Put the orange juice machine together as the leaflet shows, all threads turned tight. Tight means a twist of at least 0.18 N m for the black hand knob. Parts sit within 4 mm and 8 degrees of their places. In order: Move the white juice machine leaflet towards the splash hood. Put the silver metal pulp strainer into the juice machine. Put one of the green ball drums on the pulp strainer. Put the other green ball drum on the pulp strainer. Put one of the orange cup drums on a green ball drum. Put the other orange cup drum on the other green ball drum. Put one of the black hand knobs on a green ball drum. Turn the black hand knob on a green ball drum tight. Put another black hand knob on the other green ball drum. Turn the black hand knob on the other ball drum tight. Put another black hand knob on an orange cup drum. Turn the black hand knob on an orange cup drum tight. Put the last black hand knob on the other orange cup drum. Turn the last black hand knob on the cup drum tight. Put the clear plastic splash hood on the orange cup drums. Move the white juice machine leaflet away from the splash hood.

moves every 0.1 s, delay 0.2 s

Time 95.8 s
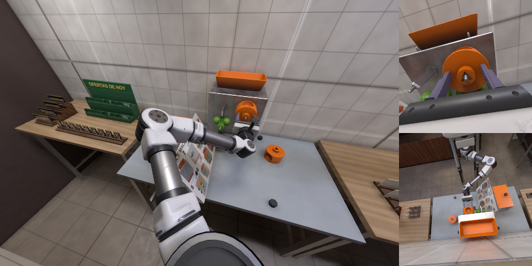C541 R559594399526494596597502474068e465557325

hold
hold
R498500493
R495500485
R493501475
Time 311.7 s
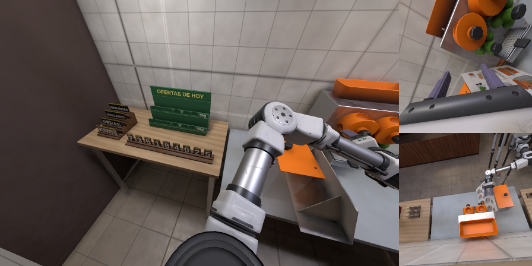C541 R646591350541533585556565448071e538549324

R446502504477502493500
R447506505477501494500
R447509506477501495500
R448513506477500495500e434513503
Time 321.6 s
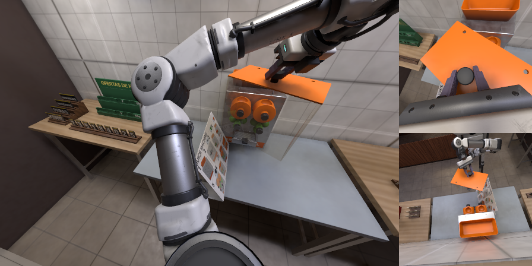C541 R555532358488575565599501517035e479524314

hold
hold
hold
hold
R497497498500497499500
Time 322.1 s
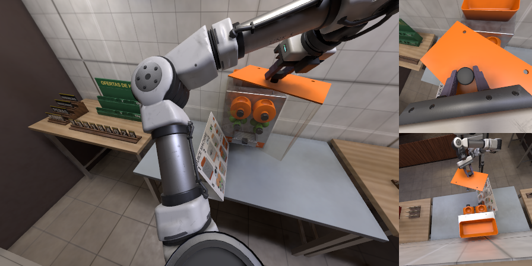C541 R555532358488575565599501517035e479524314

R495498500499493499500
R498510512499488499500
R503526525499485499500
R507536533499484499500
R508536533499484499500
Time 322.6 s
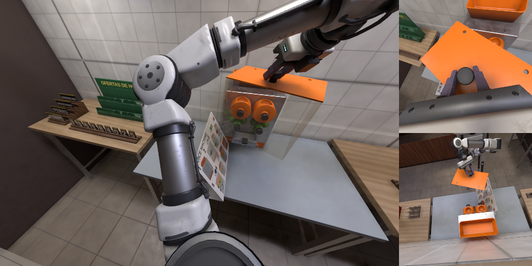C541 R554535361481576562596500529035e483525316

R509534531499485500500
R509533530500486500500
R509529526500490500500
R508524522500493500500
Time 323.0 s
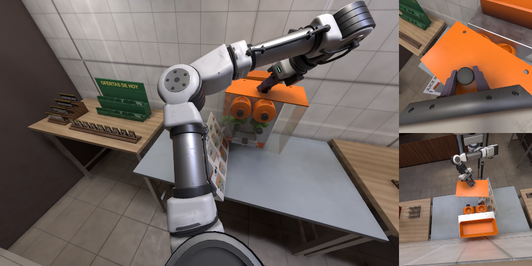C541 R557549373470577556588499548035e490529321

R507520519500496500500e514509506
R507518518500497500500e513508505
R506515514500498500500e510508504
R504511510e508507504
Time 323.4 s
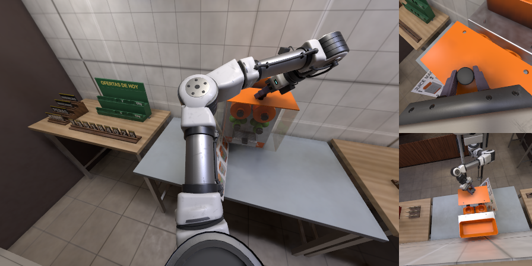C541 R560561384463577552581500559035e499536325

R502504505500499500500e505504502
Re502501500
R500498499
hold
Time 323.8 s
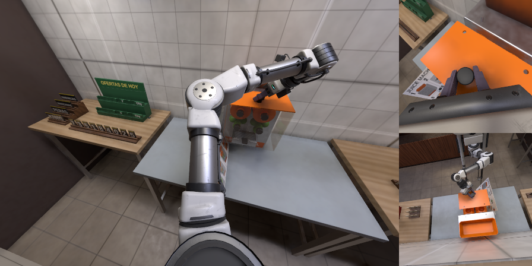C541 R562566388462577551580500560035e501538326

hold
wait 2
R499497499
hold
hold
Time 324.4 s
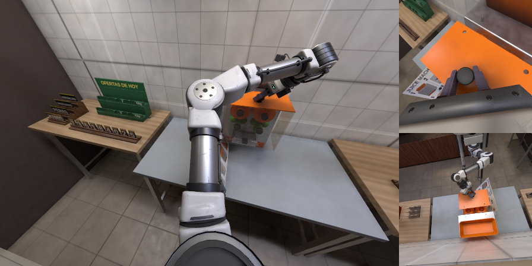C541 R562565388462577551580500560035e501538326

hold
R502498504e503497502
R503498511e507498502
R505499519500501501500e513501502
R507500524499501501500e518505501
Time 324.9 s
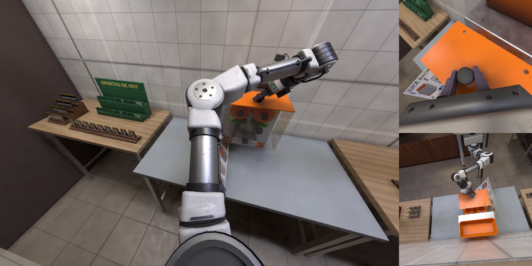C541 R562566388462577551580500560035e501538327

R508497527e521504500
R508497527e522504499
R506497522
R504498516500501500500
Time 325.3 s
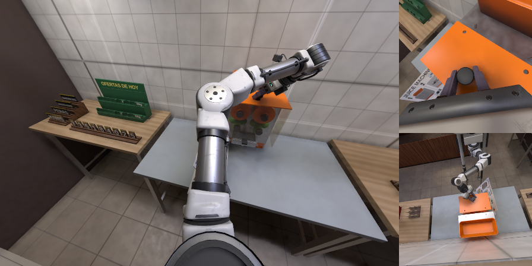C541 R564567398461577550580501560035e508540327

R503498512
R503498510
R503500508
R502502505
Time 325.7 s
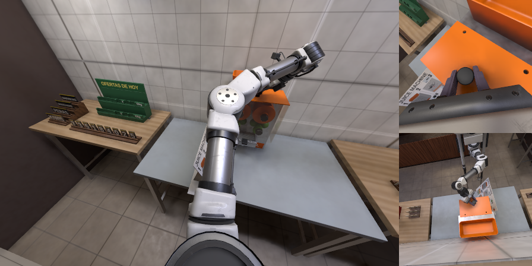C541 R566567406462578550581501559035e516542327

R501504502
R501505500
R500507500
R500507500
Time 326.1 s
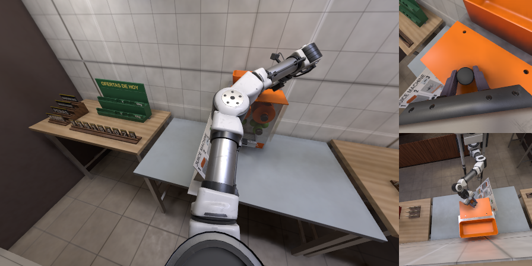C541 R567569408462578550581501559035e518544328

R500504499
hold
hold
hold
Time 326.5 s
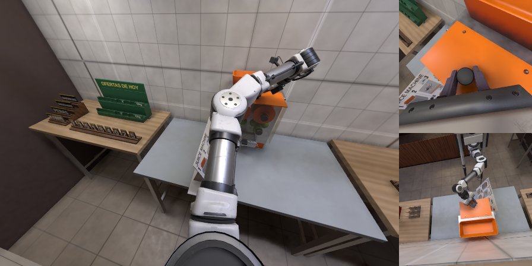C541 R567572408462578550581501559035e516545328

R500500499
R501502499
R501503499
R501502498
R500501498
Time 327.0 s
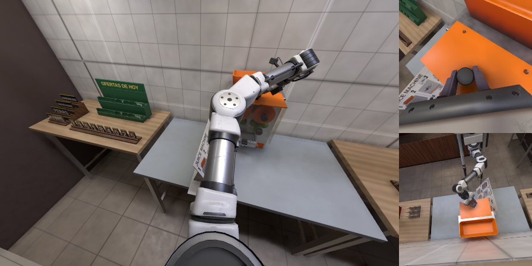C541 R567573408462577550581501559035e516546329

hold
hold
R500499500
hold
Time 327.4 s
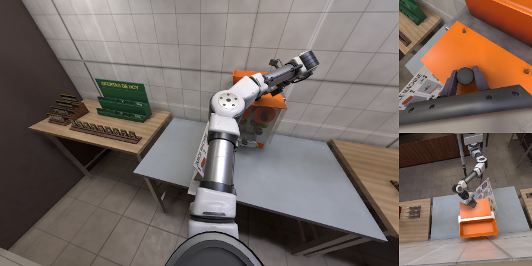C541 R567574408462577551581501559035e516546329

R501501500
R501503499
hold
hold
R502504499499500500531
R502503499
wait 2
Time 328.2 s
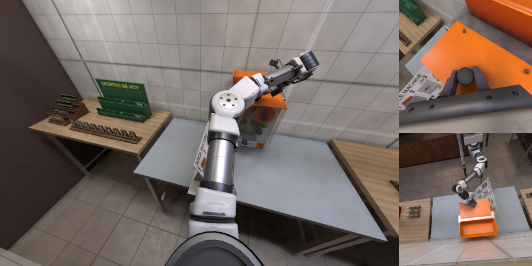C541 R567574408462577551581501559035e516546329

R501501499
hold
hold
hold
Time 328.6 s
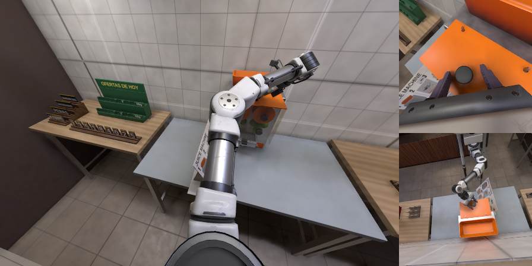C541 R568574407462578550581501559066e516546329

hold
hold
hold
R500501501
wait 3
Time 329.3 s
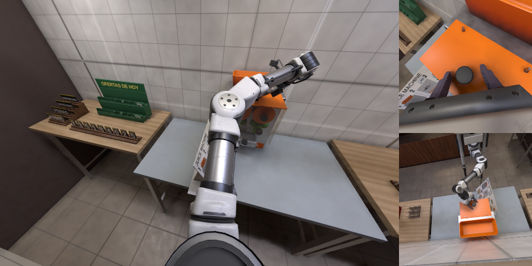C541 R568575408462578550581501559066e516546329

R503494495
R507486490
R512477484
R513472479501499499483e509483492
R510473472503495493500e495481493
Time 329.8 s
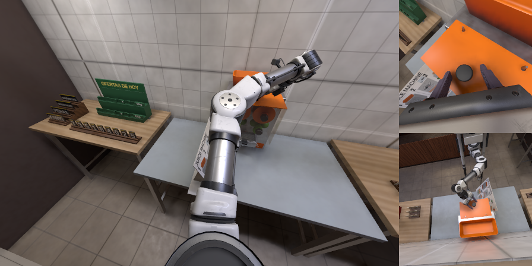C541 R570571405462578550581501559066e518544328

R503477468505490487500
R492486468506486481500
R483495470507483478500
R475503475506482477500
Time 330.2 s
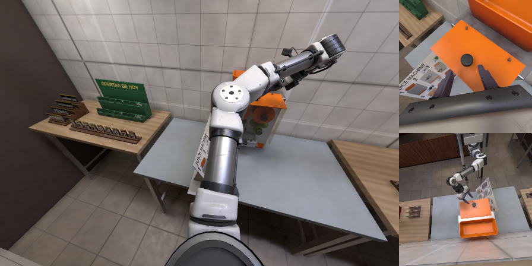C541 R573561395466579551576492564050e515539326

R470506479505481477500
R467508484504481476500e446512500
R465510488503481476500
R464512491502481476500
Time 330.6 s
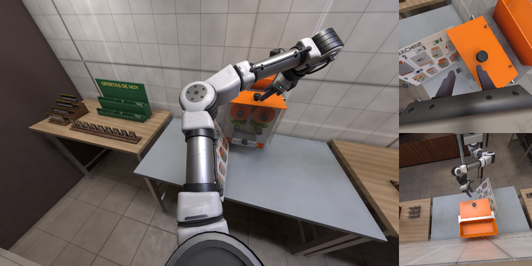C541 R564561384479582552552464578049e495540327

R465514493502480476500e448518491
R465515494501480477500e448513485
R465515494499481477500e452518485
R465515496498481477500e455528486
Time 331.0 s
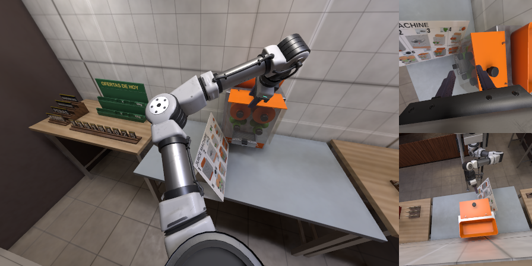C541 R548566380495585553508448585049e468548324

R465517497497481477500e459534486
R466518498497481477500e460537483
R466518497496481477500e463539481
R466518497494481477500e468539480
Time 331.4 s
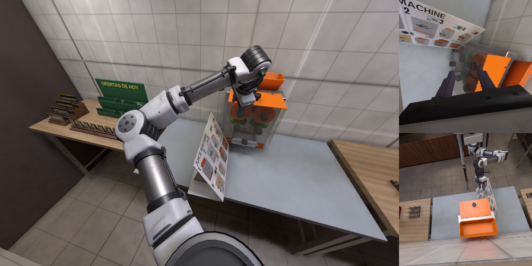C541 R534573378509585551468454583049e450561317

R467519497493481477500
R467521497493481478500
R468521496492481478500
R469522495491482478500
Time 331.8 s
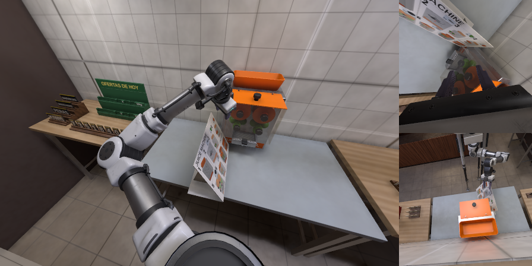C541 R520580377524584549434476572049e437579308

R470523494490482478500e483541471
R471525492489482479500e486539470
R473526489488483479500e490541469
R477528486487483479500e494543468
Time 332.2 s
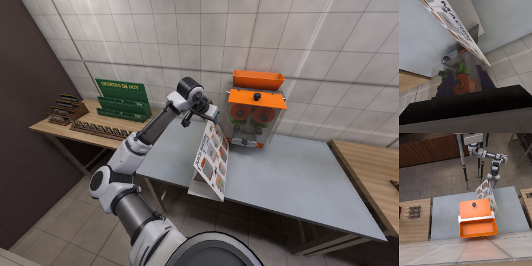C541 R507590374537580547415509552049e430596296

R480527485487484480500e497542468
R486523485489487484500e500534474
R491517488491491488500e501524481
R496509493495495494500
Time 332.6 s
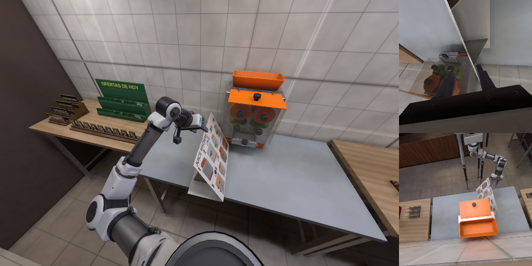C541 R498601369549575543413542527049e428613284

R499504498498498498500
R500501500
hold
R501501500
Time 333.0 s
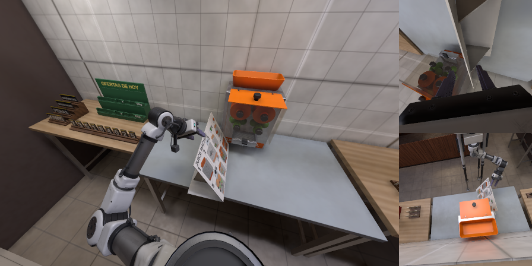C541 R496604366553574542415550518049e429616281

R503505501
R506510502
R509515503
R511517504
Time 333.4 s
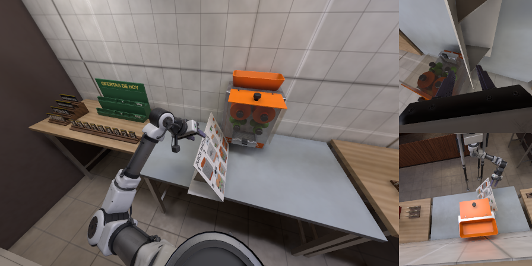C541 R498606367553574542415550519049e429617281

R511518504
R510517504
R510517503
R510515503
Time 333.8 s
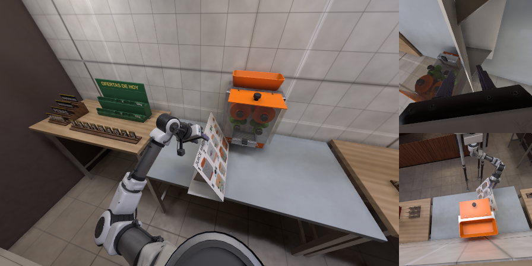C541 R502613368553574542415550519049e432622281

R506510502
hold
hold
R500499500500500500460
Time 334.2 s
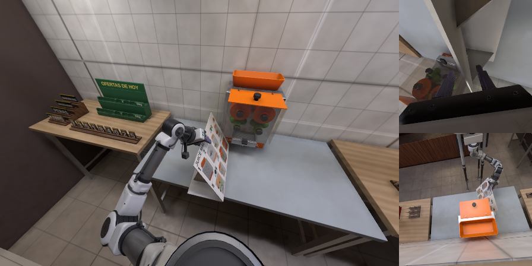C541 R505618369553574542415550519049e434625281

R500500500500500500460
R500500500500500500460
R500500500500500499460
R500500500500500500472
R500500500500500500500
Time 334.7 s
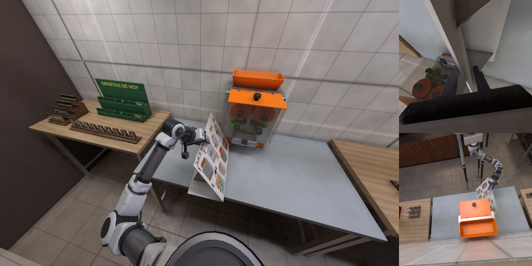C541 R505617369553574542415550519021e434625281

R500500500
hold
hold
hold
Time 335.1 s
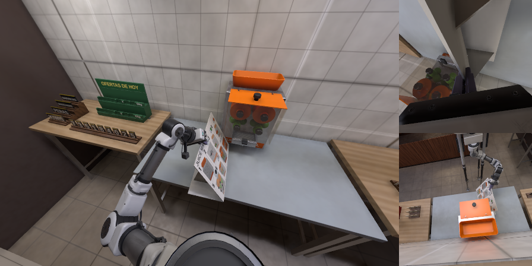C541 R505617369553574542416550519003e434625281

R499495499e496494500
R499491497
R498487496500501500500
R499488496
R499492498
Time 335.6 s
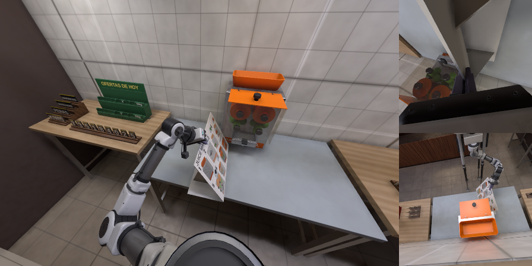C541 R504616368552575541415550518003e433622282

R500496499501500499500
hold
hold
R497499488
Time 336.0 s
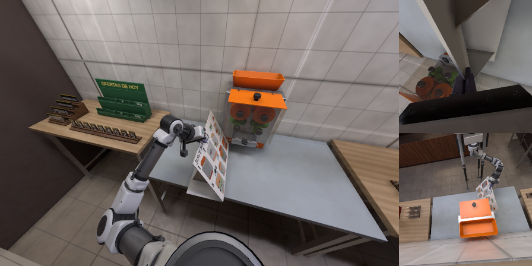C541 R504613367553574541415550519003e432622282

R493498475501501499500
R488496460501502499500e493511469
R486495452500504499500e493511464
R488496450500509499500e496510466
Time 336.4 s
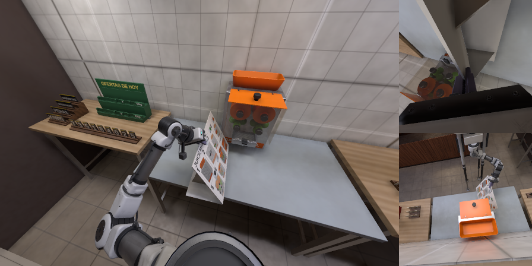C541 R502612361554574541416550520003e431624275

R493497455501515499500e499508473
R501498469501518499500e500503489
R509498483500519500500
R515498493500520500500
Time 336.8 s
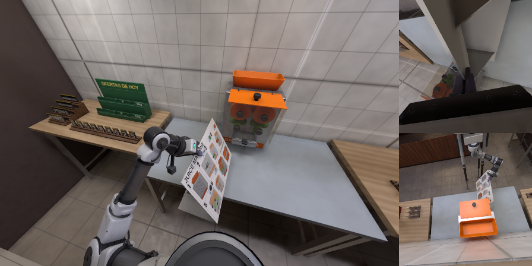C541 R498611344558574534419550530003e429627265

R518498499501520499500
R520498502501519499500
R521498504501519499500
R522499506500519499500
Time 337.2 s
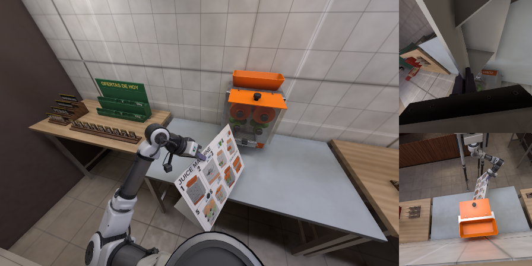C541 R503611339566574516431550552003e430626270

R524499508500519499500
R526499510501519499500
R526499510501519499500e513485535
R526499511500519500500
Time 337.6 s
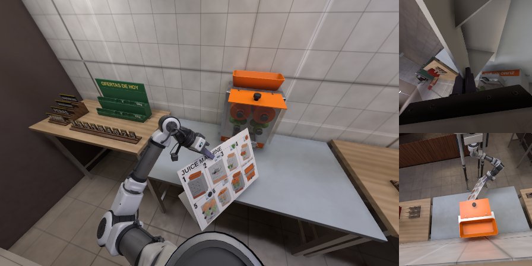C541 R514610342568574495451550571003e435621287

R526499513500519500500
R527500515500519499500e517475536
R526500517500519499500e517471535
R525500519501518499500e524474536
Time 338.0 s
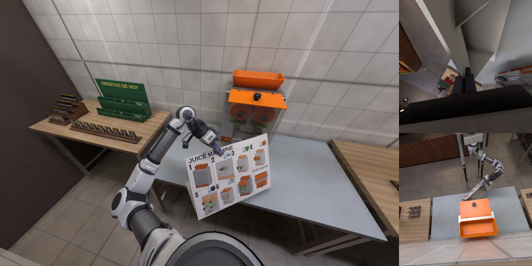C541 R525610347563574476473550582003e441612302

R526501520501519499500e528474536
R525502523500519499500e531468536
R523503525500518500500e532466533
R520504524500515500500e532469528
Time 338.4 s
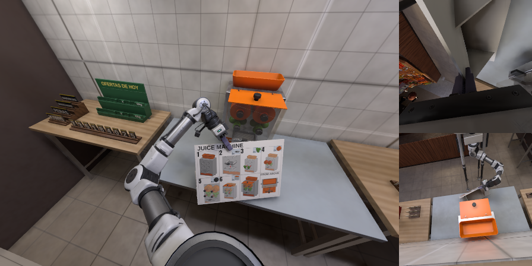C541 R536611355554573459498550587003e452600317

R516505520501513500500e529474522
R509507512500508499500e518484513
R504509505500503499500e505492504
R500511501
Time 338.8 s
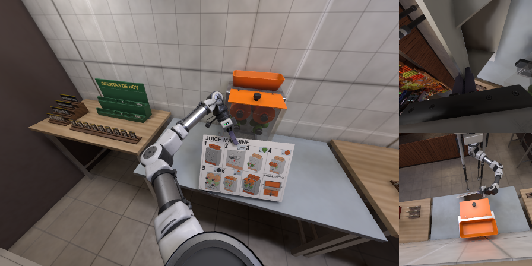C541 R543613364543574448517549585003e463590326

R499510500
R500506500499500500500
hold
hold
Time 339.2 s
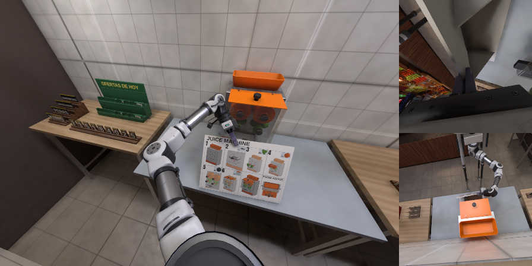C541 R544617364543574448518549585003e463590326

R500500499
hold
R500501500
R500502500
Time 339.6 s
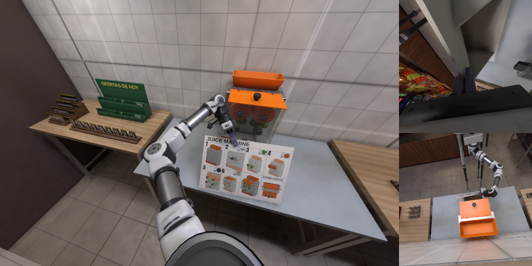C541 R544618364543573448518550585003e463591326

R500502500
R500502500
hold
hold
R500500500500500499500
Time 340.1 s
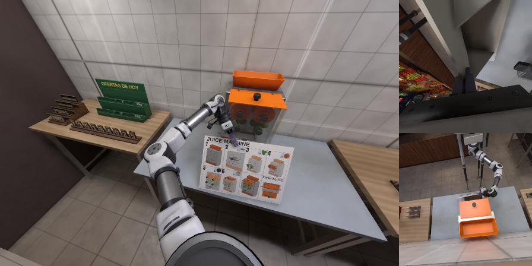C541 R544618364543573447518550585003e463591326

hold
hold
hold
R500499500
hold
hold
hold
R500500500500500500532
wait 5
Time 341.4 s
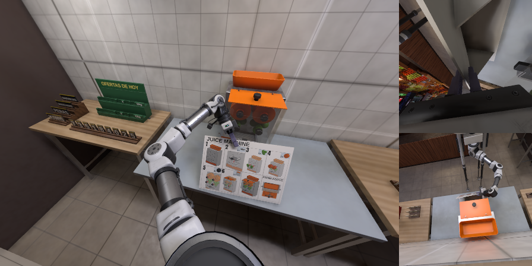C541 R544618364544573448518550585022e463591326

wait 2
R494497503
R487494508
R479488513e497486501
R474483514e493474500
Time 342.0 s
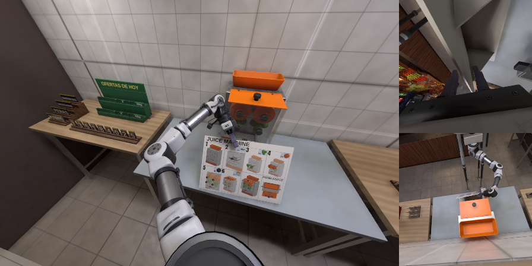C541 R543618365543573447518550585035e463591326

R472478509502500501500e487473496
R473477499505499502500
R479478484508498503500
R485480471510497503500
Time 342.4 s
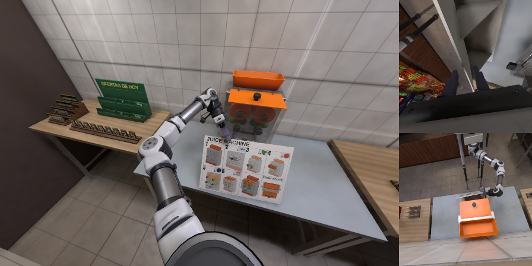C541 R533611370543574448517549585035e460582325

R488481464511496504500e462488473
R489482464511496504500e465488473
R491485470509497503500e474491478
R494490478506498502500e482495483
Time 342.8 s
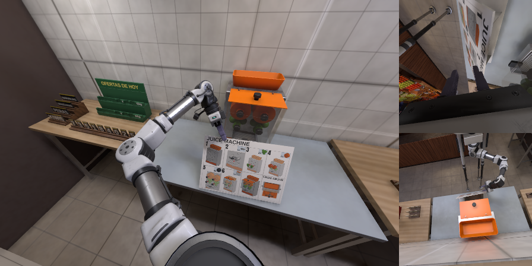C541 R525601358541583463511536593035e443577313

R497495489e491495491
R499498496
hold
hold
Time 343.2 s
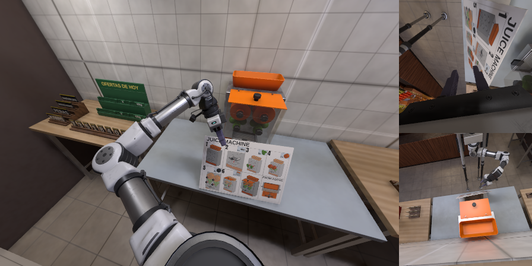C541 R523597350540587471507529595035e438574309

R500500500500500500500
hold
hold
hold
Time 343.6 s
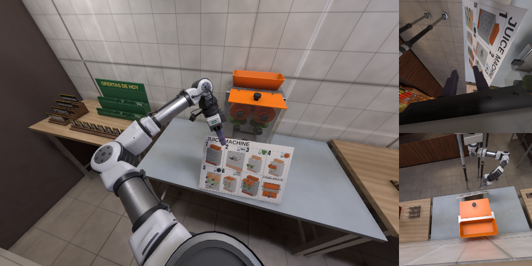C541 R523597350540587470507529595035e438574309

hold
hold
hold
hold
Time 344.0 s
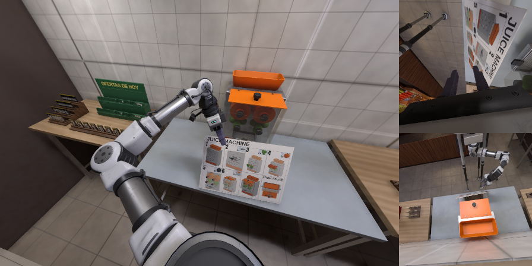C541 R523597350540587470507529595035e438574309

done
